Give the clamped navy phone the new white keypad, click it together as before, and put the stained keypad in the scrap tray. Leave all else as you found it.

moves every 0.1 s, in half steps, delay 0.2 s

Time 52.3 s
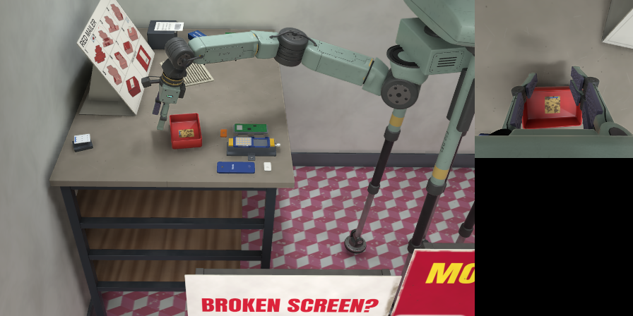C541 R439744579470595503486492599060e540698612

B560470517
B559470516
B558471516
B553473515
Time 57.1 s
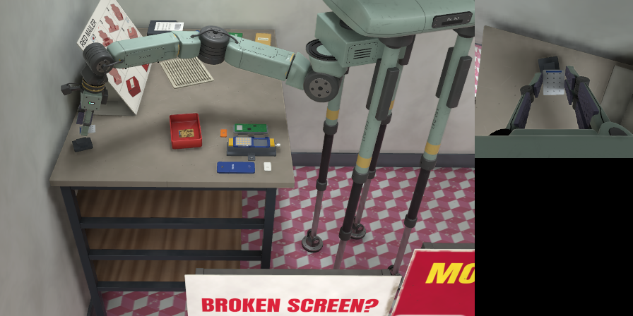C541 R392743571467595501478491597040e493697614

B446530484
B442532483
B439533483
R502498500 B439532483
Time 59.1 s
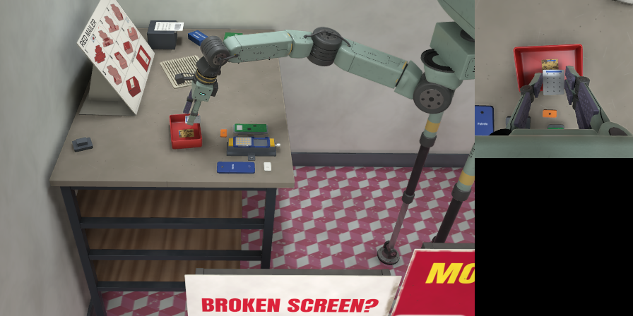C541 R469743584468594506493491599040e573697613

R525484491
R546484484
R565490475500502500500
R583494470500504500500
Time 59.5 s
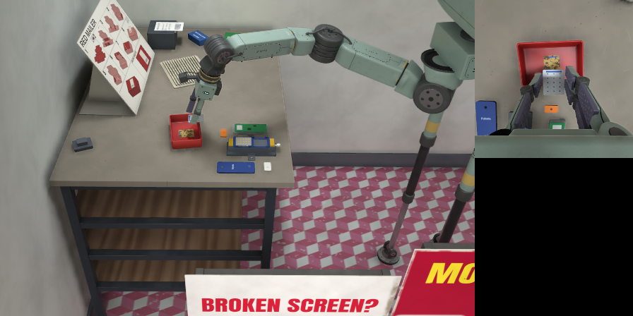C541 R477741582467594506493491599040e576695617

R594496465500504498500
R598500462498504498500
R600500462498506498500
R600500464500506498500
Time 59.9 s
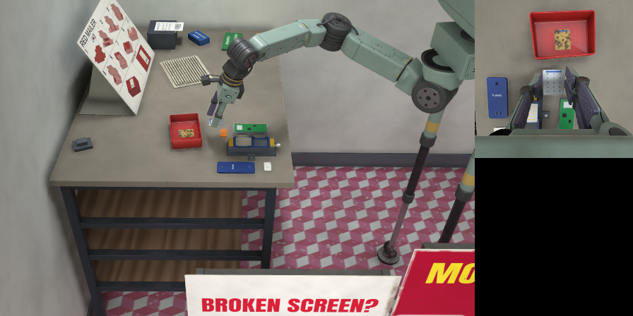C541 R494740575467594507496491600040e583690629

R598502462500504498500
R592510465499504496500
R581518471
R554528479498502498500
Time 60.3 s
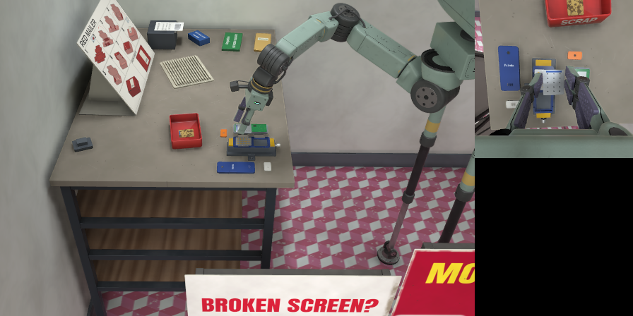C541 R517741567468594508500491600040e589686635

R532534485
R513528494
R506518497
hold
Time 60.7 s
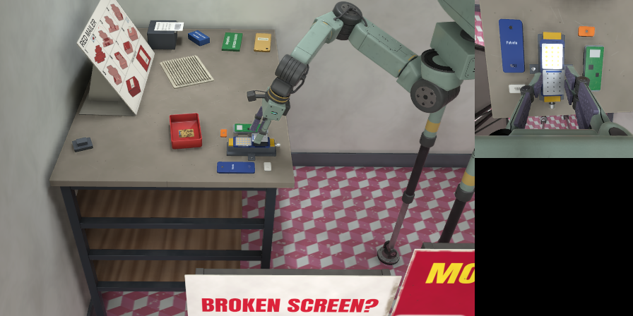C541 R523747564468594508500492600040e591687636

R500502500
hold
hold
hold
hold
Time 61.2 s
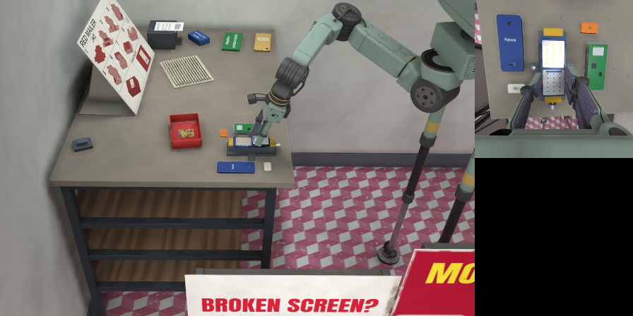C541 R523748564468594507500492600040e590688636

hold
R500502500502500500500
R500504500
R500506498502500500500
hold
R500502498
hold
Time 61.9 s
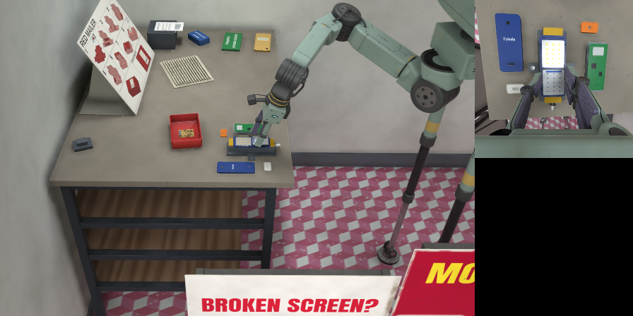C541 R523749564468594509500491600040e590688636

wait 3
R500500500502500500500
hold
R500498500502500500500
hold
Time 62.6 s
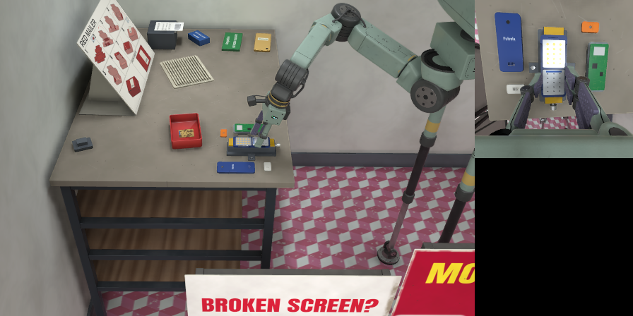C541 R523749564468594509500490600040e589688635

hold
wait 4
R500502500
R500504500
R500506500
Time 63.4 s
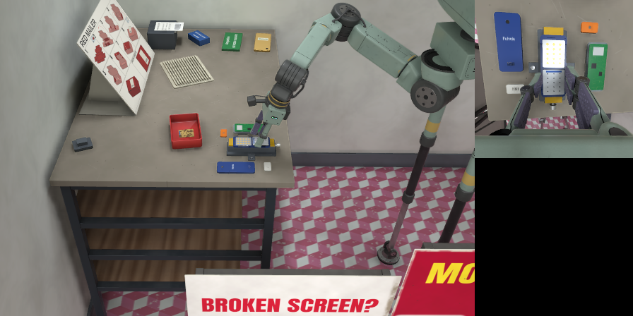C541 R523749564469594510500490599040e589687635

hold
R500502500
R500500500500500500503
hold
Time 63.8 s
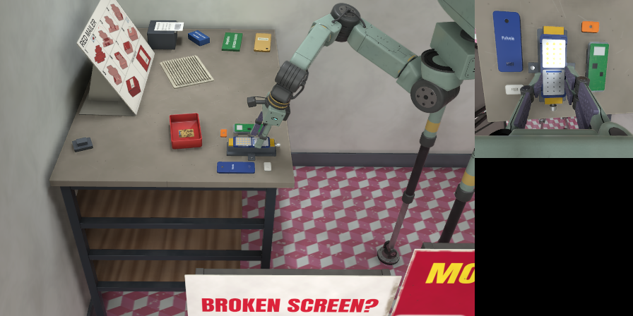C541 R523750564468594510500490599040e589688635

hold
hold
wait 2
R500494500
R498486500
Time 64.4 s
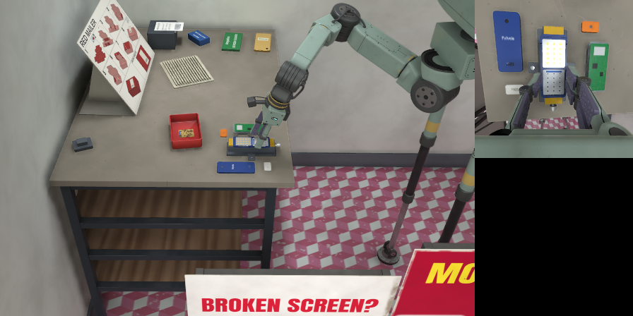C541 R523750564469594510500490599043e589688635

R488472500
R472466500498500498500
R454476500497500496500
R443494500497500496500
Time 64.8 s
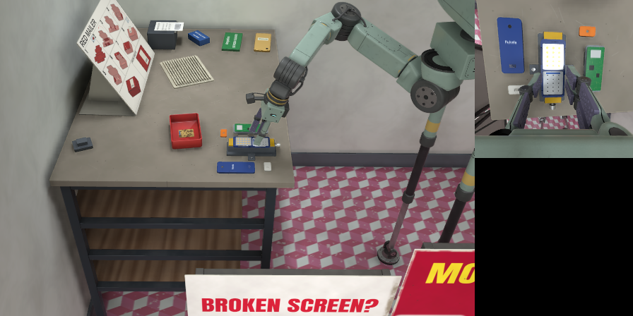C541 R519744564469595509500491600043e589686634

R453510498
R467518498
R486516500
R496512501
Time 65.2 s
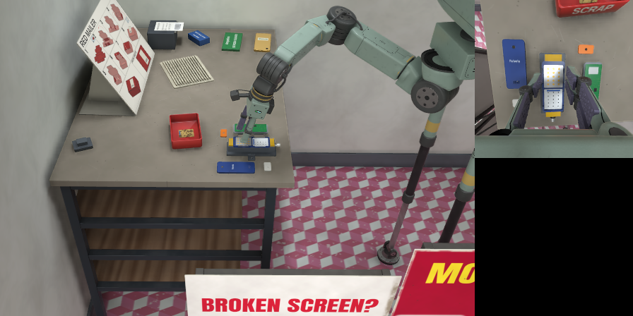C541 R510746564471595508500491600043e585689629

hold
hold
hold
hold
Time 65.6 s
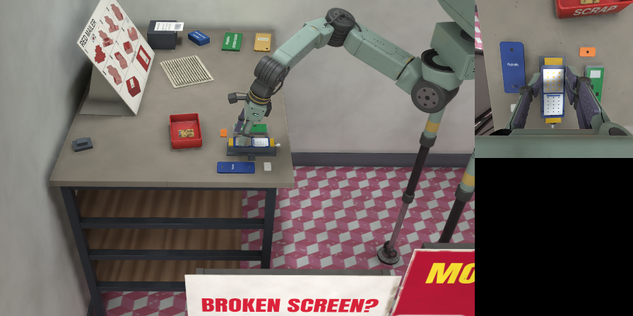C541 R510747564470595508500491600043e584689630

hold
R500510500500502500500
R500518502
R500516502
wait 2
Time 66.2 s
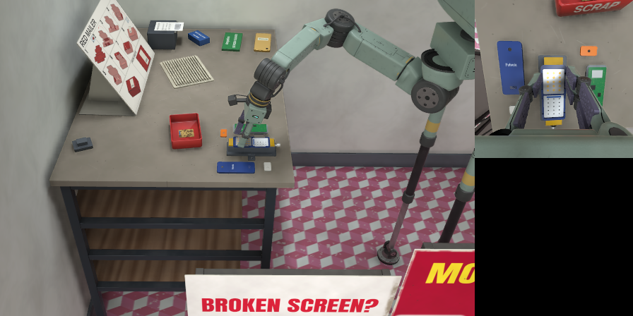C541 R510749564471595508501491600043e584690630

R500500500500500500496
hold
hold
hold
hold
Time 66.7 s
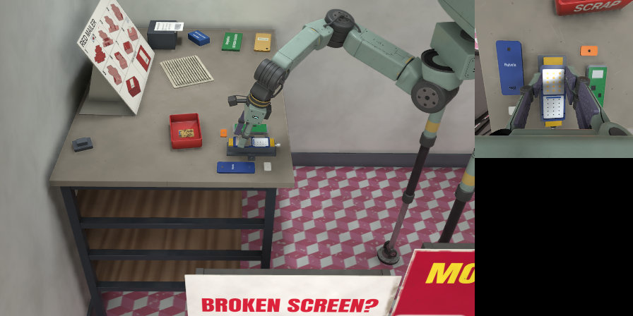C541 R510749564471595508501491600040e584690630

hold
R500496500
R502490500
R510478501
R524470499
R542476500
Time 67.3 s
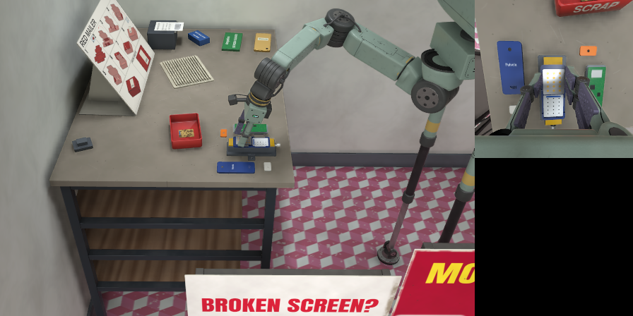C541 R511747564471595509501491600040e585689630

R557492500
R551510501e517504524
R534520499
R516520500
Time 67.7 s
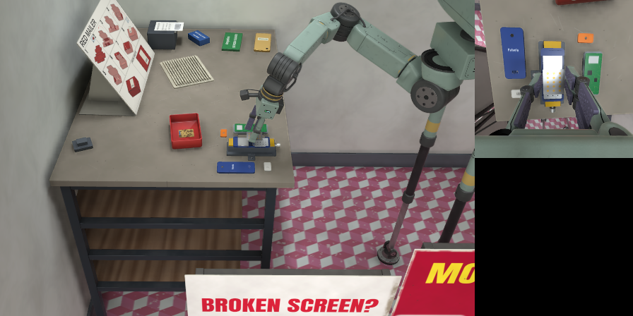C541 R521745564470595508501491600040e589687634

R506514501
R502508500
hold
hold
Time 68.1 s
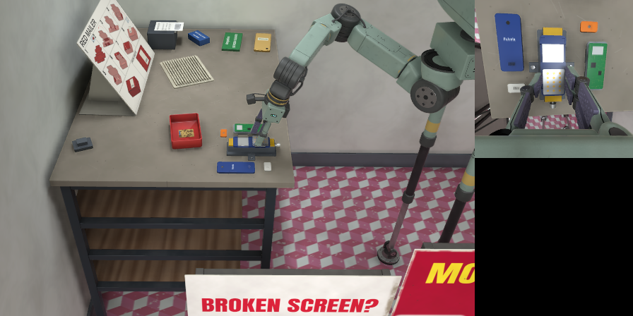C541 R523748564470595508501491600040e589688636

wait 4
R500502500500498500500
R500504500502498500500
hold
hold
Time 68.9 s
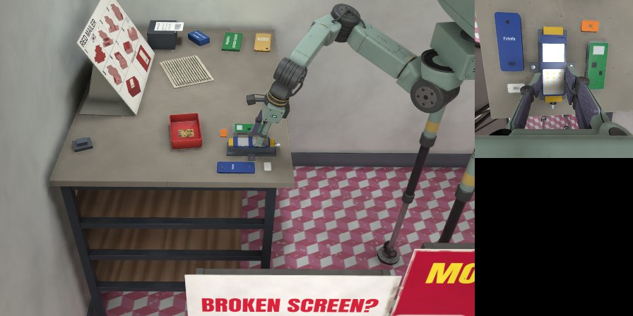C541 R523748564471595508500491600040e589689635

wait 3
R500502500
R500504500
R500506500
R500504500
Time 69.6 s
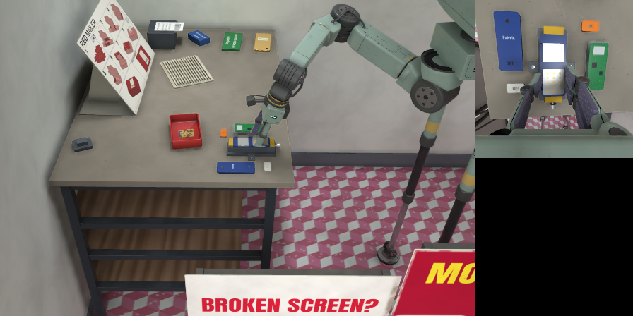C541 R523749564471595509500491600040e589689635

hold
R500500500500500500503
hold
hold
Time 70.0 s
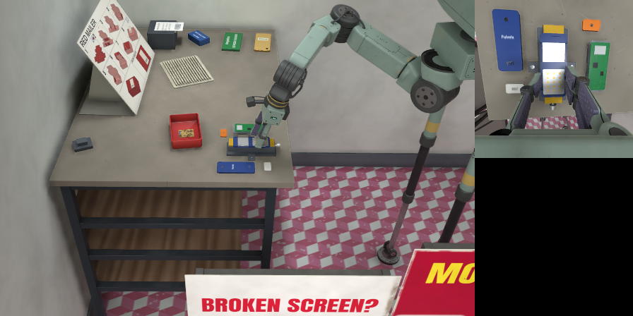C541 R523750564471595509500491600040e589689635

hold
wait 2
R500494500
R499486504500500500507
R489478522
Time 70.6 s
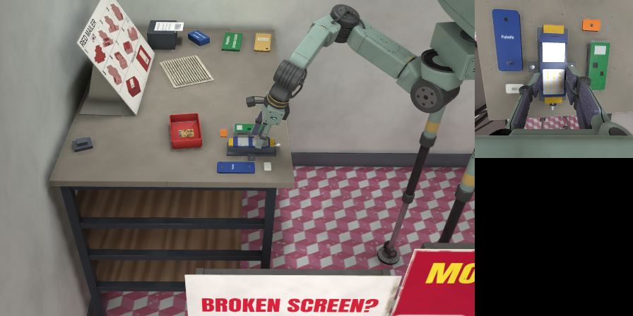C541 R523749564471595509500491600043e589689635

R478476543
R465484567498500500500
R457494585
R457508583498500500500
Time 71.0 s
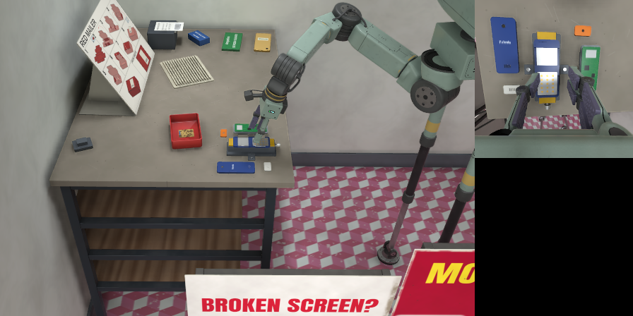C541 R520745570471595509500491600050e592688639

R462516574
R475526550
R486532528500502500500
R493526511
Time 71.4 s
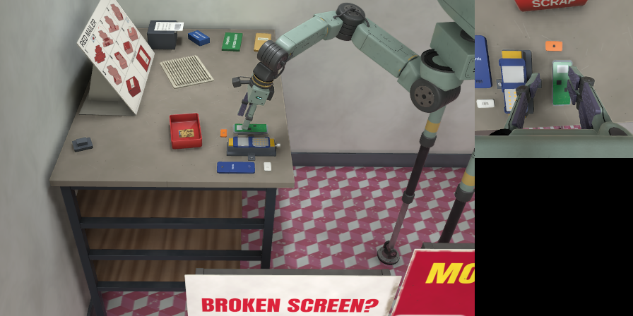C541 R511747587471595508500492600050e596692644

R498512502
R500504500
hold
hold
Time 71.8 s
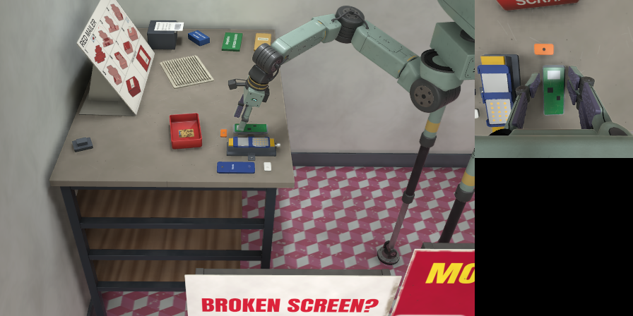C541 R510752589471595508501492600050e596694644

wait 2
R500510502500500498500
R498520502499500496500
R498520500
R500512500
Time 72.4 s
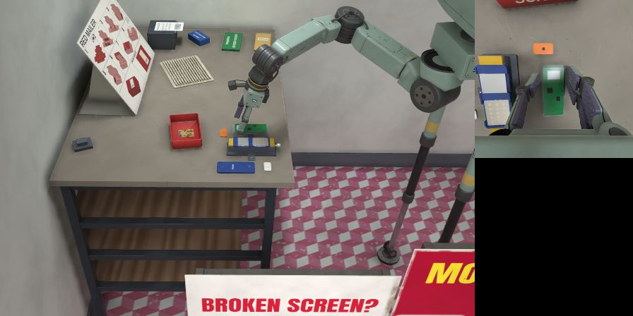C541 R510754590472596508501492600050e595695644

R500506500
hold
hold
R500500500500500500490
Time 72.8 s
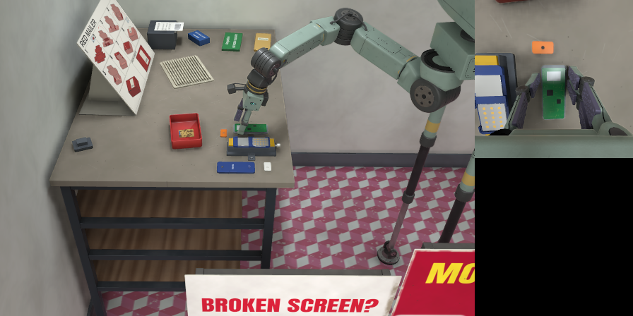C541 R510756590473596508501492600050e595696644

hold
hold
hold
hold
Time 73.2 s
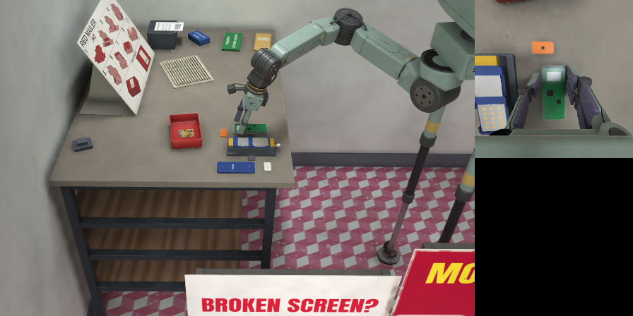C541 R510756590473596508501492600042e595696644

hold
R500496500
R500488500
R501468494
R500452484
R500450454
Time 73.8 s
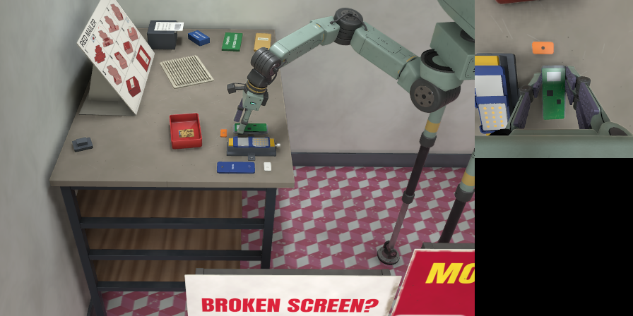C541 R510753589473596507501492600042e595694644

R500462423
R499480407
R500498411
R501512431
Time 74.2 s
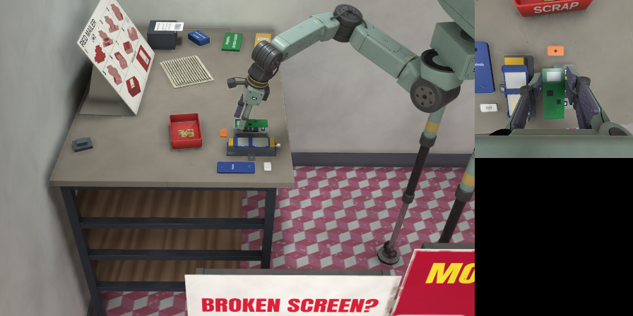C541 R510744578472596507501492600042e589690636

R500518454
R501518476
R501514492
R500508500
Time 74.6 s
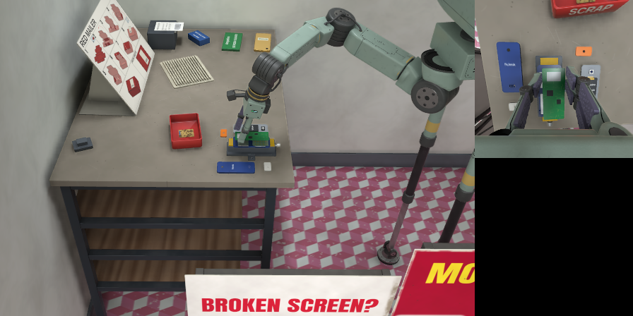C541 R510747565473596508501492600042e584690629

hold
hold
hold
hold
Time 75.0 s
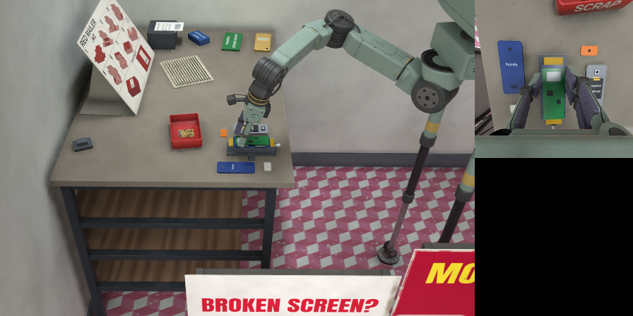C541 R510748564472596508501492600042e584691629

hold
hold
R500502500
R498506500500500498500
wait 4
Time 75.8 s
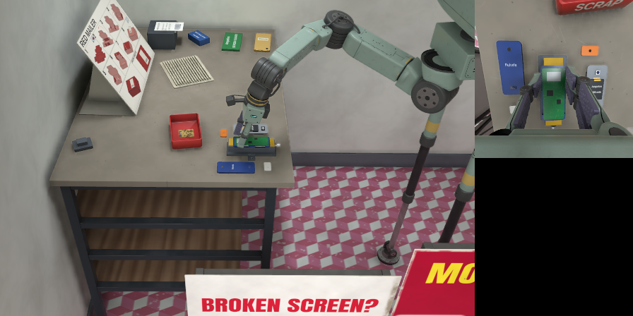C541 R509749564473596507501493600042e584691629

hold
hold
R500502500
R500504500
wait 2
R500500500500500500503
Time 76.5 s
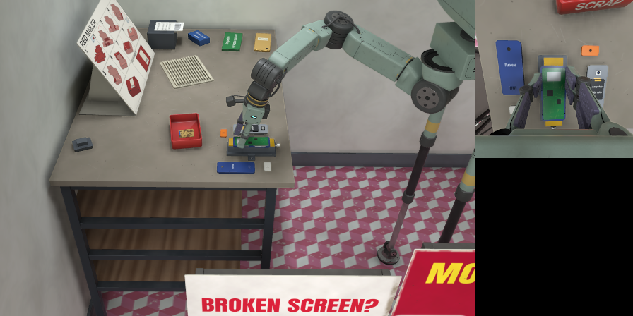C541 R509750564473596507501492600042e584691629

hold
hold
hold
hold
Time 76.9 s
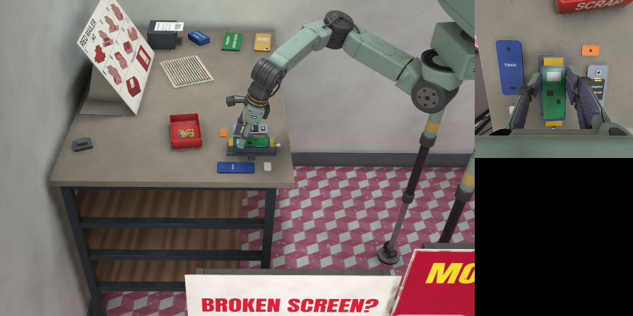C541 R509750564473596507501492600045e584691629

hold
R500494500
R501486504500500500511
R504478518499500496500
R511478537497500492500
R518484554496500486500
R519492566495500480500
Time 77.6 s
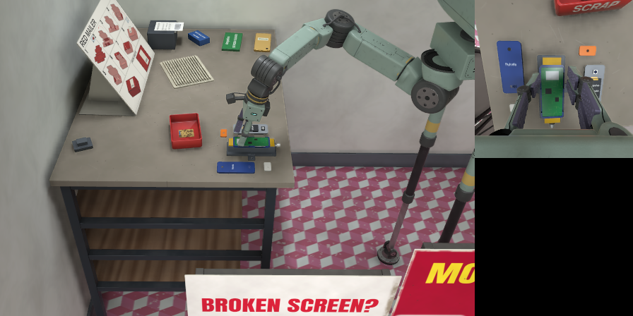C541 R510746567475597507500493600055e586690631

R519500568493502477500
R519508566493502477500
R518518560495500478500
R515528550496500482500
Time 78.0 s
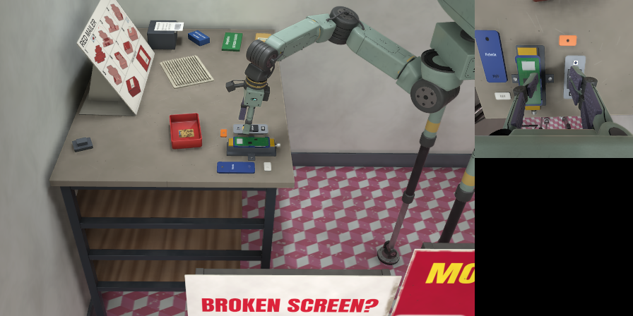C541 R514745580489599503501498600056e590692638

R511534533498500488500
R506534515
R503524506
R500512502500500500500
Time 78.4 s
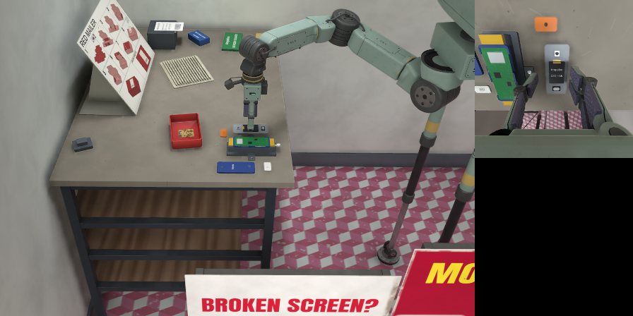C541 R517752590500600500500500600056e592696641

hold
hold
hold
hold
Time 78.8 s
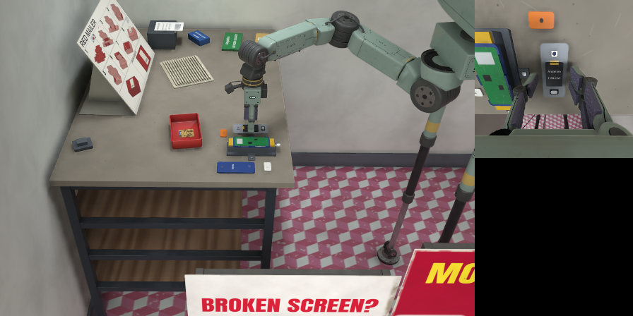C541 R517753590500600500500500600056e592697641

hold
R500512500
R500520500
R500520500
R498512500
hold
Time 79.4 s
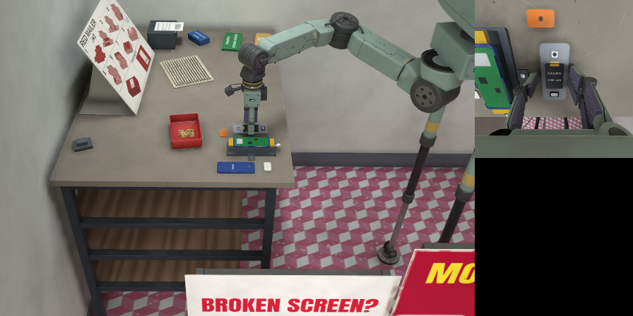C541 R517757590500600500500500600056e591698642

R500504500
R500502500500500500483
hold
hold
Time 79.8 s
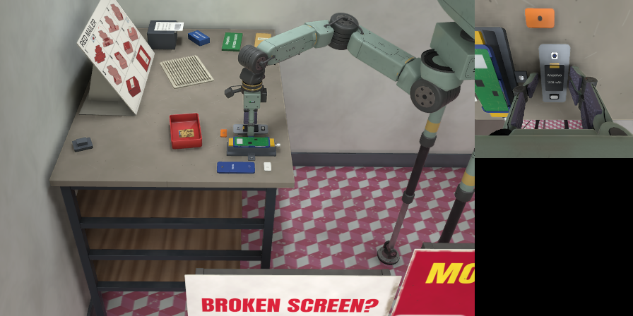C541 R517758590500600500500500600056e591699642

hold
hold
hold
hold
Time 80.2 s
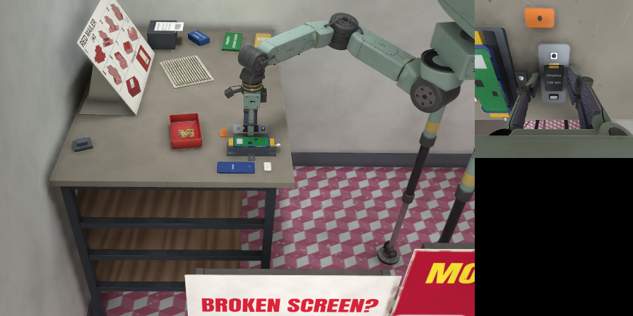C541 R517758590500600500500500600048e591699642

hold
R500496500
R500486500
R499466496
R500450486
R500444458
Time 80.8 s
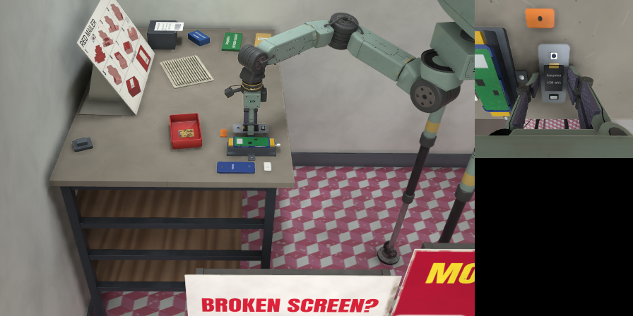C541 R517754590500600500500500600048e591697641

R500450427e472480461
R500470409
R500494409
R500512423
